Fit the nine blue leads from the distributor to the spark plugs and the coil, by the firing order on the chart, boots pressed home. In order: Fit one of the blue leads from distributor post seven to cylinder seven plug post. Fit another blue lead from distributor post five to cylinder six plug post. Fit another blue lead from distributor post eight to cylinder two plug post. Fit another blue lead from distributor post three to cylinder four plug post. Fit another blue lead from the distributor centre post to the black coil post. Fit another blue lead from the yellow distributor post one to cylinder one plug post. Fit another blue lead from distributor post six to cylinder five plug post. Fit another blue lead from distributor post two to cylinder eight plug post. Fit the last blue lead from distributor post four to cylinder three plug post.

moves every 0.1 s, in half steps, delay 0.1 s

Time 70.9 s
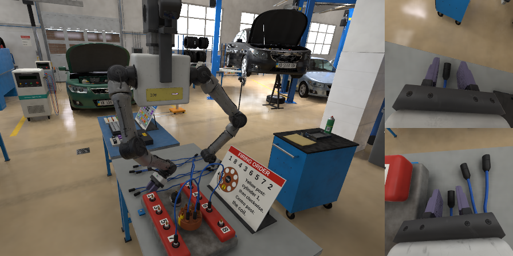C522 R441707499439564452438500578031e429622475 L559707580563564543556500417035e577610567

R500520500e494510514 L500518500
Re492506507 L499510498
hold
hold
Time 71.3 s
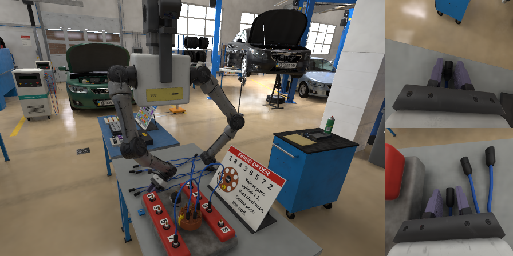C522 R441711499440564452438500578031e429624479 L559711580563564543556500417026e574613567

R499504498500500500470 L499504498500500500474
hold
hold
L500504500
hold
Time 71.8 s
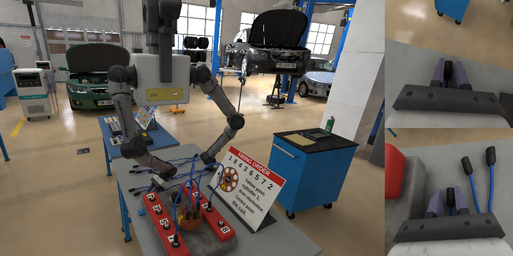C522 R442711498440564452438500578018e429624479 L559711580564564543556500417017e574613567

R496504501
hold
hold
hold
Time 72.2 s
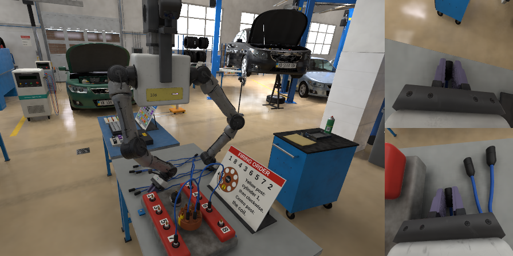C522 R442711499440564452438500578017e429624479 L559711580564564543556500417017e574613567

hold
R496494501505500494500 L503498495497500503500
R497484503509500489500 L504492486496500507500
R501474502514500483500 L507482481493500511500
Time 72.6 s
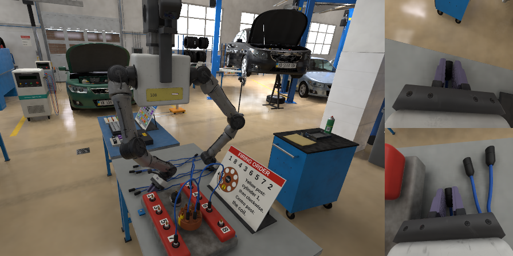C522 R441710499441566454438500578017e428623478 L559710580563565543556500417017e574612567

R504470501515500481500 L505476482488500516500
R505468503516500478500 L503470491484500522500
R504470505518500478500 L500468494483500526500e546446520
R503474503517500480500e459482462 L497470497483500526500e542448521
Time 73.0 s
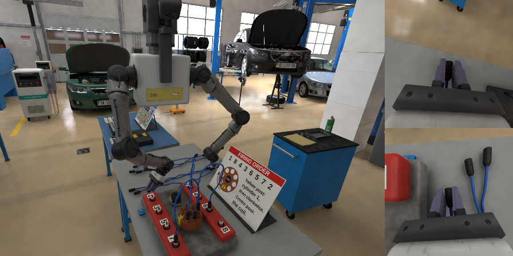C522 R442703500454581463438500578017e421618465 L560704576551578535556500417017e584602570

R502480501516500483500e451492475 L495474497484500524500
R502484501512500484500e459492481 L494478502487500519500
R502486501511500486500 L496482501488500516500
R502490501507500489500 L499486498491500513500
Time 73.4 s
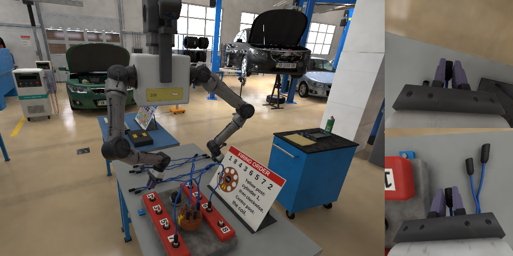C522 R442699500463588470438500578017e414617462 L559700576540587527556500417017e589595574

R501492502507500494500 L499490498495500510500
R501496502503500497500 L498494501
L500498500499500502500
hold
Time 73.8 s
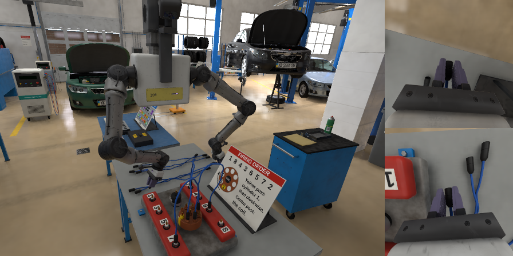C522 R443698500467591474438500578017e411615459 L559698576535591524556500417017e591591576

R500500500
hold
hold
R499504498497500503500 L500502500499500498500
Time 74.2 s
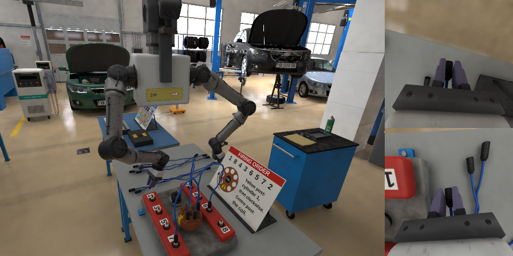C522 R443698500467591474438500578017e411615459 L559698576535591524556500417017e591591576

R499510498492500509500 L500506500501500498500
R498516499489500514500 L500508500503502495500
R496520499486500517500 L502510499505502494500
R495524497483500520500 L501512498504502493500
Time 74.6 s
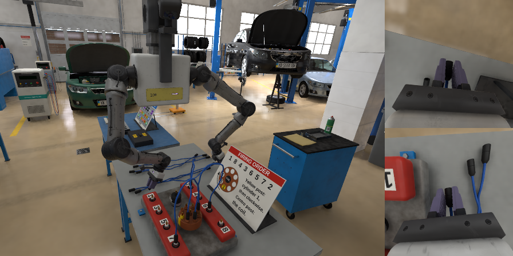C522 R442701500459585467438500578017e415618463 L559699576538589525556500417017e590593575

R497526497482500522500 L501514498504502493500
R497526497484500522500 L501516498506502492500
R498526499485500519500 L502518499508502491500
R498524499486500517500 L501520498507502489500
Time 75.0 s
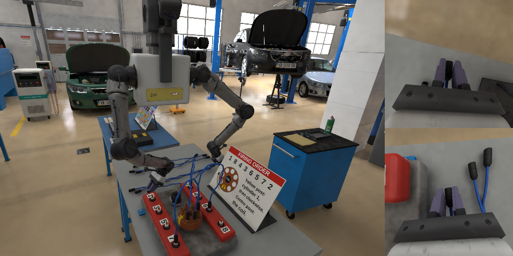C522 R441706499446573457438500578017e422622472 L560703575544585528554500416017e587598573

R498522501489500514500 L501518498505502490500
R499518498493500511500 L501516498504502493500
R499514498494500508510 L503512497504500493500
R500506500
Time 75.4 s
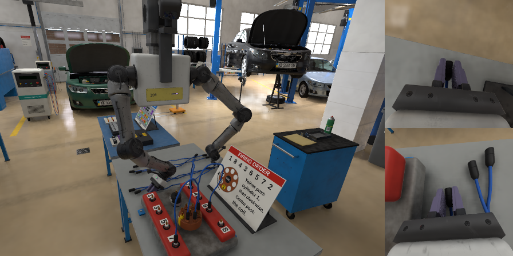C522 R441710499441565453438500578017e425624478 L560706575549582531553500415017e585601571

R501502502498500501500 L500502500
R500500500
hold
hold
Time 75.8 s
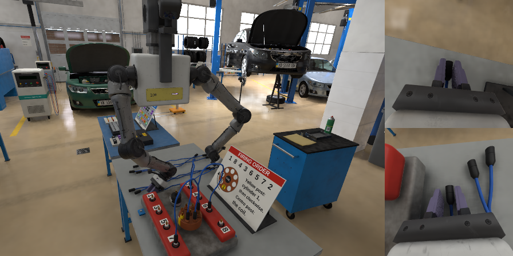C522 R441711499440564452438500578027e426625480 L560706575550581531554500416017e584603570

R498498501
R496484501
R492468500500498500511
R482452501e485486463
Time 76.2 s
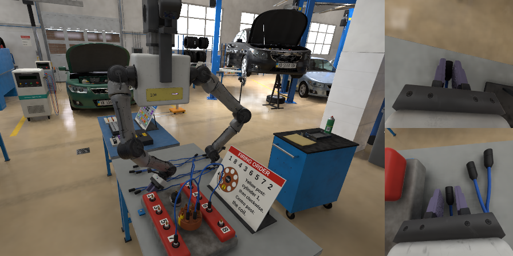C522 R440707499440564452438500578027e424624477 L560706575550581531554500416017e584602570

R470446505500496500523
R455454509500494500500
R445466510501494502528
R443482511501494502500
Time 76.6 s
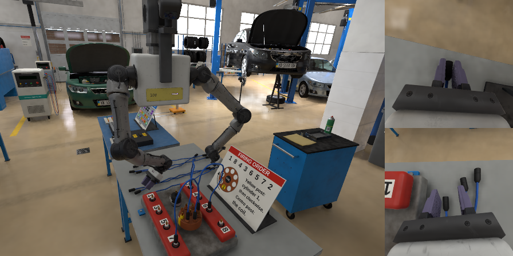C522 R432698501442565450435500576047e418621470 L560706575550581531554500416017e584603570

R450494509498494501513
R461502508498496501500
R471502507500496500500
R484502503
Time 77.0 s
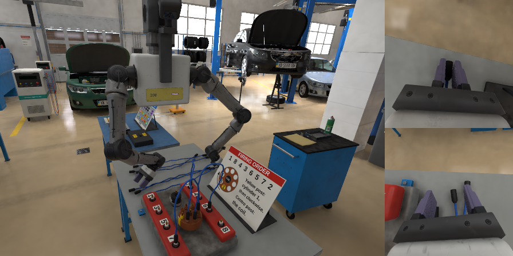C522 R423697502444564448432500573060e412622469 L560706575550581531554500416017e584602570

hold
hold
hold
hold
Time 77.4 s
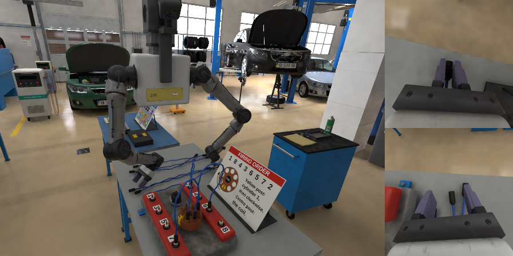C522 R422697502444565448432500573060e412622469 L560706575550581531554500416017e584603570

hold
R500512500500500500467
R498526499
R495538497500502500500
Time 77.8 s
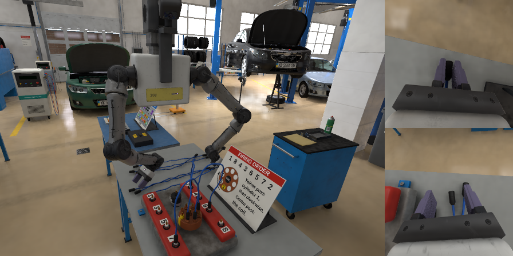C522 R422699502444564448432500573060e412622469 L560706575550581531554500416017e584603570

R497544497
R499542498
R500536500
R500526500e496510520
